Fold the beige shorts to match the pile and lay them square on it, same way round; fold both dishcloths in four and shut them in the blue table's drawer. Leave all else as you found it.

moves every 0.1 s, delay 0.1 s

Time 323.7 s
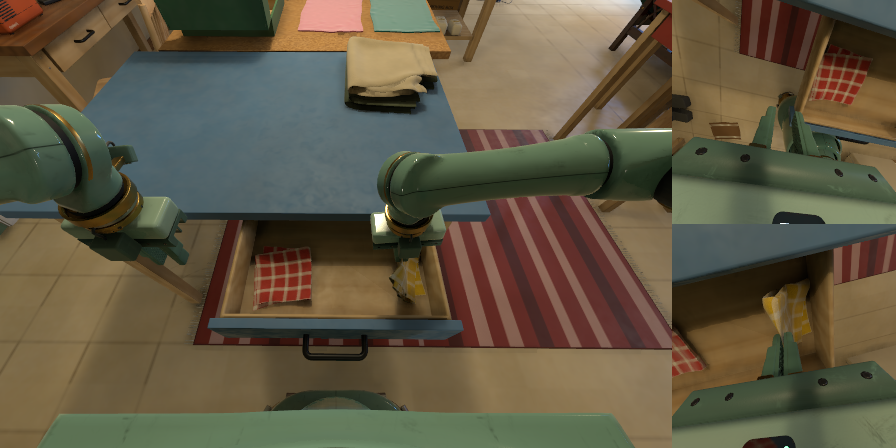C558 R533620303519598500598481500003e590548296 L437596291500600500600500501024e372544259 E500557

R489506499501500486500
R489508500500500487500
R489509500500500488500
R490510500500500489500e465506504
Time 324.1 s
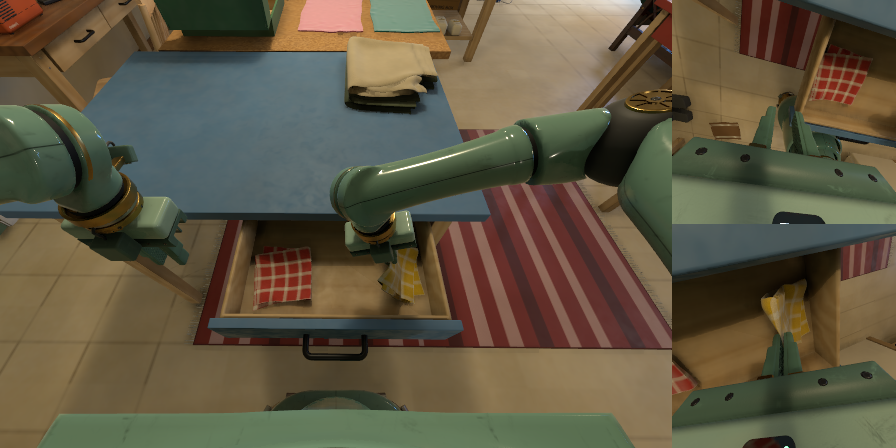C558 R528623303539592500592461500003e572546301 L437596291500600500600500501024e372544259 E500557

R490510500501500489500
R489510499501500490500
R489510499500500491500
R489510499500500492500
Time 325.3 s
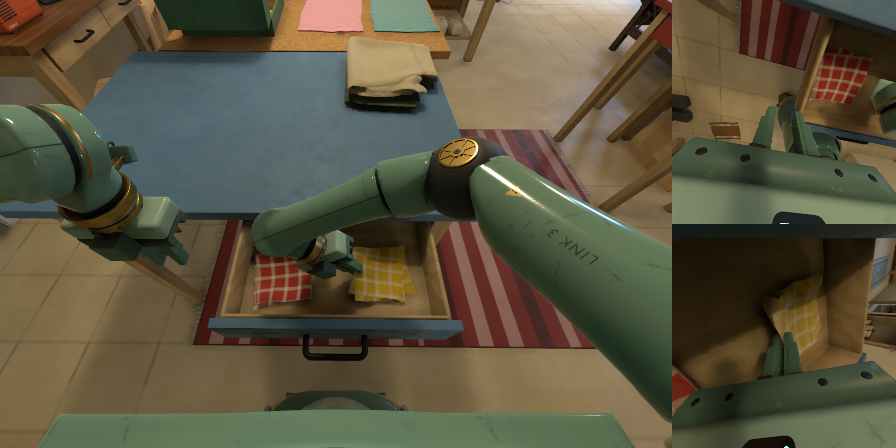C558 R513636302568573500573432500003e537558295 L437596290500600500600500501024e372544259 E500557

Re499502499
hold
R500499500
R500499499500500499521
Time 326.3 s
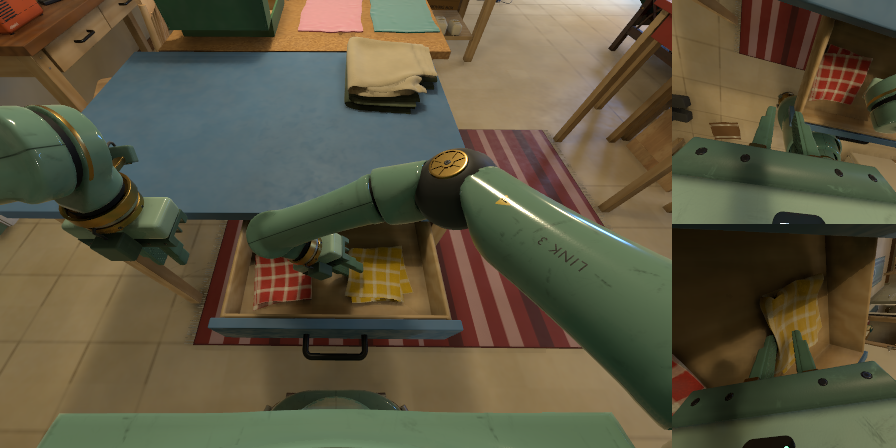C558 R512637303568573500573432500024e536559295 L437596291500600500600500501024e372545259 E500557

R492497500
R488494499
R487490500500500501500
R488487500500499503500
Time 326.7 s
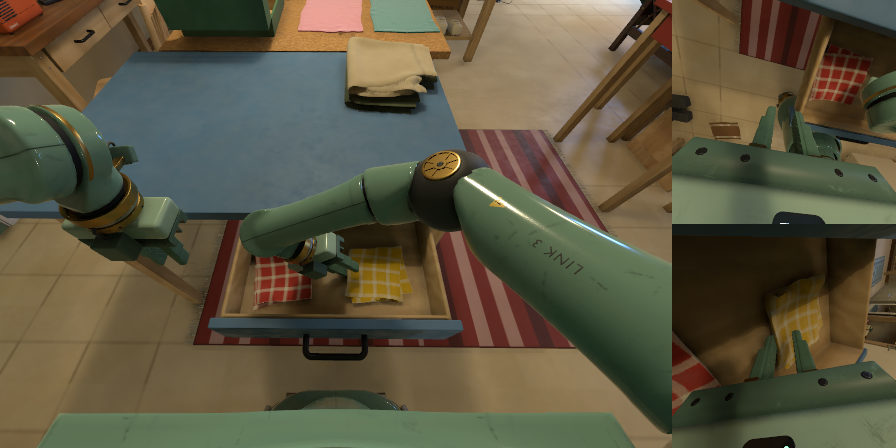C558 R508635302568573500573432500024e532557293 L437596291500600500600500501024e372545259 E500557

R490485500500500506500
R493484499500500507500
R495484499500500506500
R496486500500500504500
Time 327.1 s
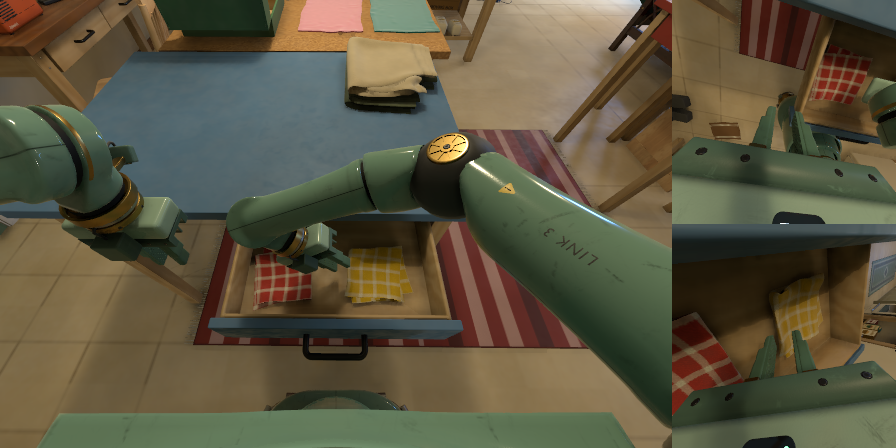C558 R504628303562579500579438501024e535552296 L437596291500600500600500501024e371545259 E500557

R498490500500500503500
R499495499
R500498499
hold
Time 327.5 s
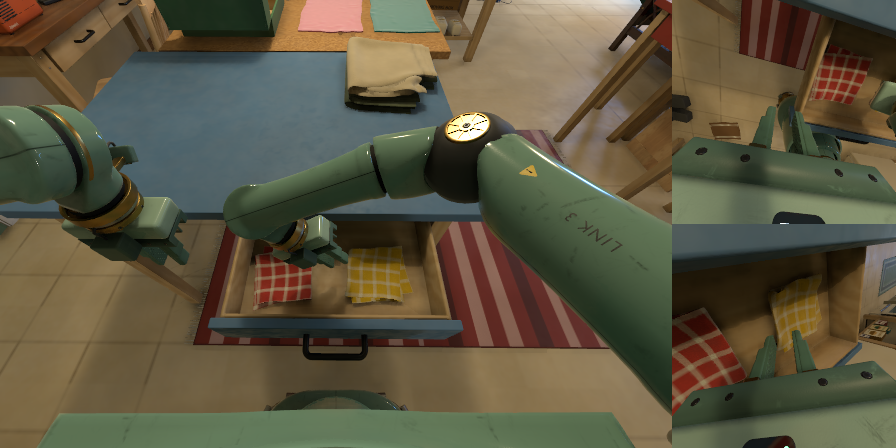C558 R503625302559581500581441501024e536549297 L437596291500600500600500501024e371545259 E500557

hold
R501494500499498502483
R501487499498496505500
R502481497496493509500e524492509
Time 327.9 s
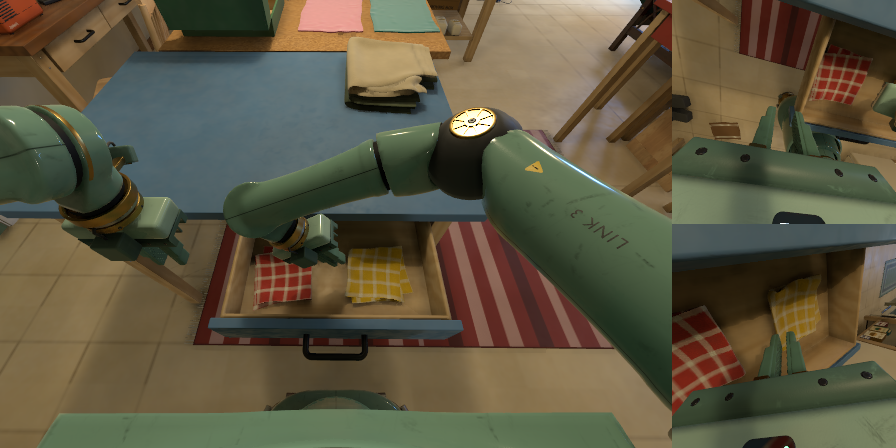C558 R503622302556583501583444504003e539547298 L437596291500600500600500501024e372545259 E500557

R502478494495491511500e530493509
R504479492495490512500
R504483489494490512500
R505489488494490511500
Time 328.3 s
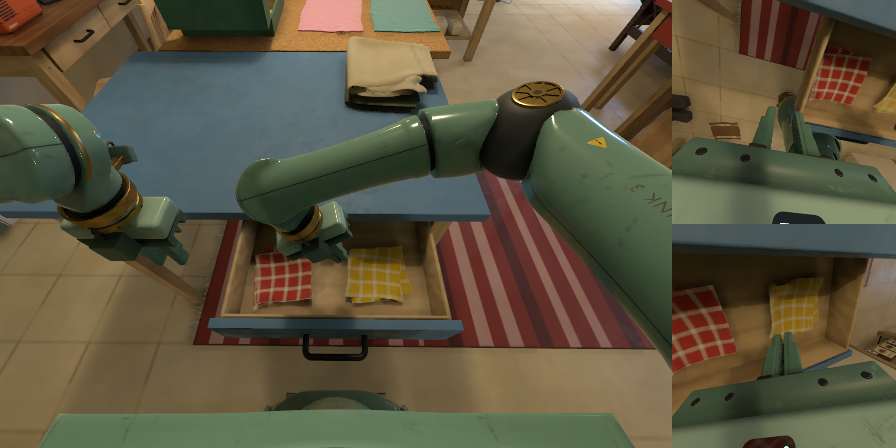C558 R504613299539592501590461521003e553545302 L437596291500600500600500501024e371544259 E500557

R506494486495489510500
R508497482496487509500
R511498478497487508500
R513498473497487508500e527512497
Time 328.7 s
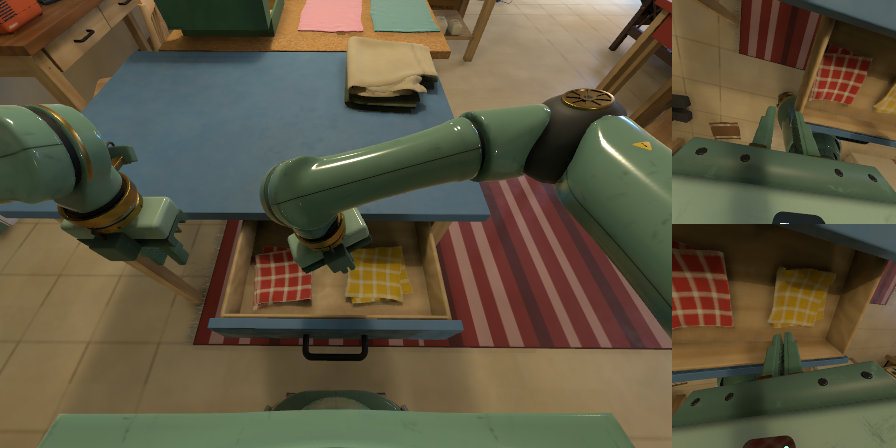C558 R507611293527596502589475538003e562547302 L437596290500600500600500501024e371544259 E500557

R514499471497486508500e528516495
R515499471497486509500
R516499472496487508500
R517501473496487507500
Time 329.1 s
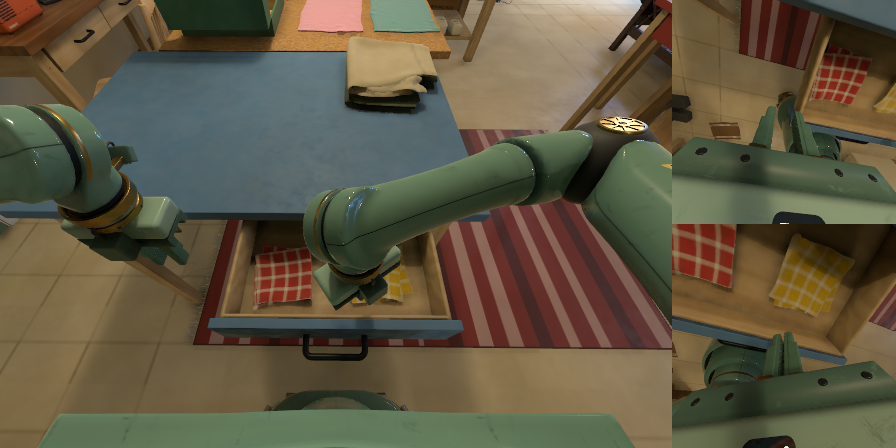C558 R514611279511599501580490559003e577554299 L437596291500600500600500501024e371545259 E500557

R519504474497487507500
R523510473497488506500e532524482
R525517473497489504500e533529477
R518526481498491503500
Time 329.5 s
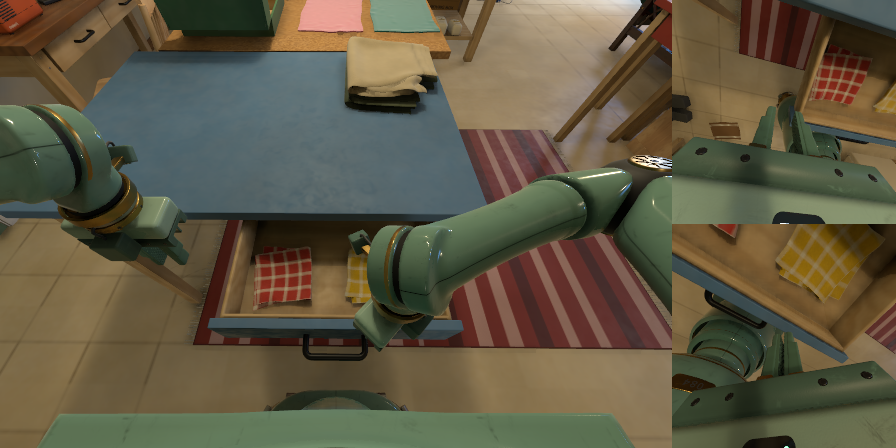C558 R524615267502600498568500573003e591565291 L437596291500600500600500501024e371545259 E500557

R508533489500494502500
R503531494502497501500
R501523498
R500512500
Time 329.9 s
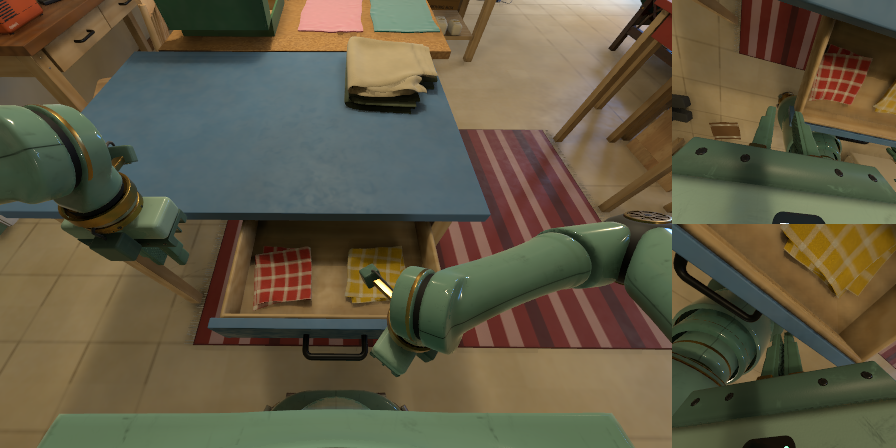C558 R527628264500600499564500577003e596576282 L437596291500600500600500501024e371545259 E500557

R500503500
hold
R500501500500500500500
hold
R500502505502502501500
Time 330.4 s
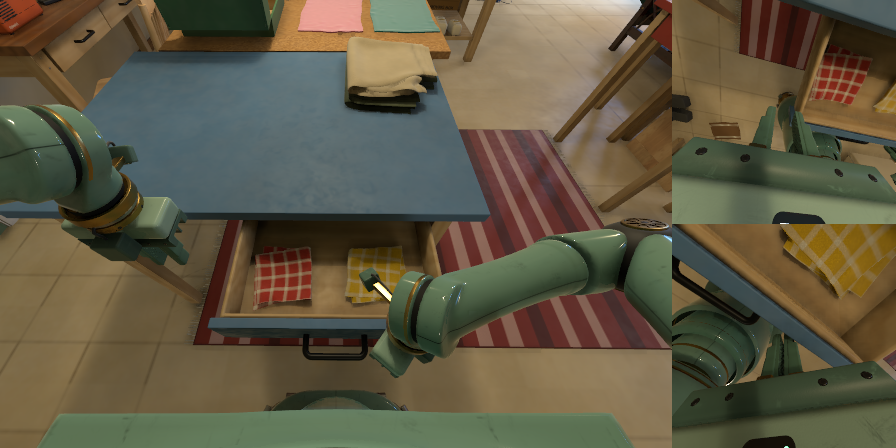C558 R527629265500600500564500577003e596576282 L437596291500600500600500501024e371545259 E500557

R500502511505504501500
R500502519508507501500
R500503525511509501500
R500503527512509502500e503504495
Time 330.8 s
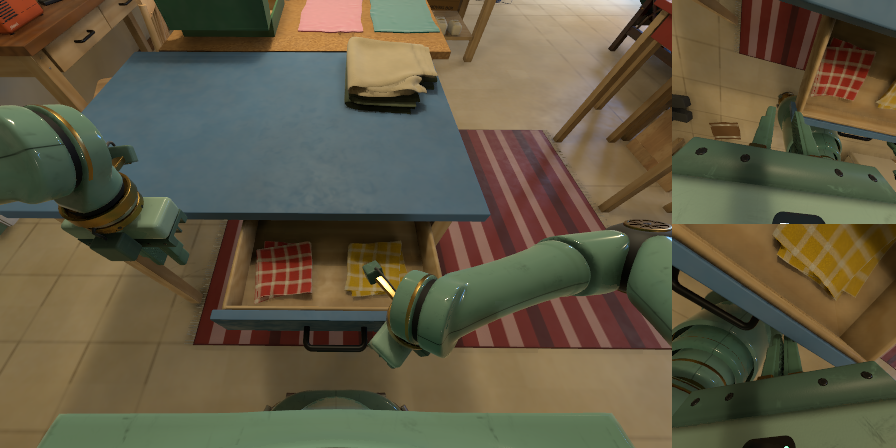C558 R526629272499599512571492570003e597576282 L437596291500600500600500501024e372545259 E500557

R501503527512509502500e503505495
R501502527512509501500e501504497
R500501527512509501500
R500500526512509503500
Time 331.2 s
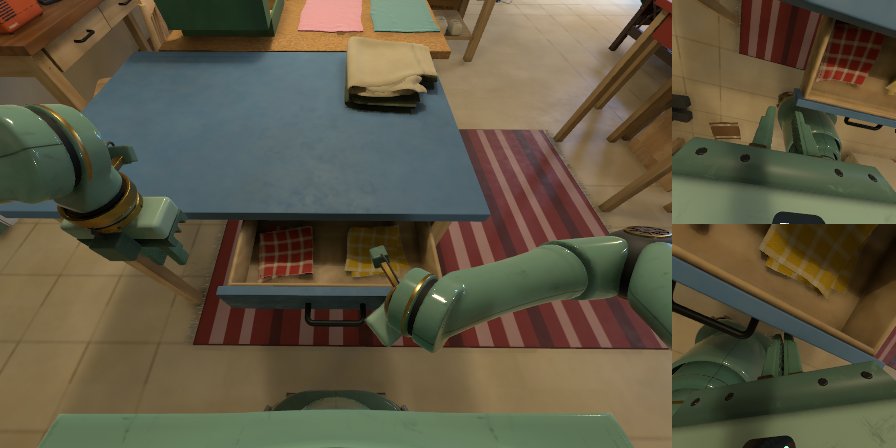C558 R526630283499595530579482558003e598578280 L437596291500600500600500501024e371544259 E500557

R500500524511509504500
R500499524511509504500
R500499524512509505500
R500499523512508505500
